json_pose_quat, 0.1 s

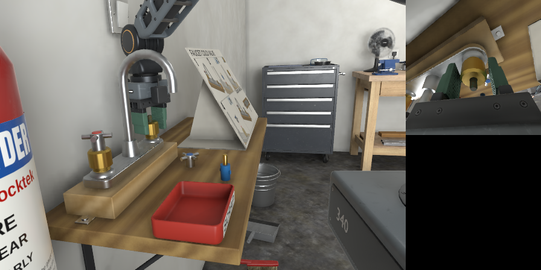R 496 -378 90, 0 -1 -100, -50 -87 1, 47. Base. Camera 307 264 240, 10 -96 -26, -99 -9 -4
{"arm": {"position": [0.496, -0.378, 0.090], "rotation": [0.005, 0.966, -0.260, 0.002], "gripper": 0.047}, "base": [0.000, 0.000, 0.000]}

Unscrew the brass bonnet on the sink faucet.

{"arm": {"rotation": [0.001, 0.881, -0.474, 0.002], "gripper": 0.028}}
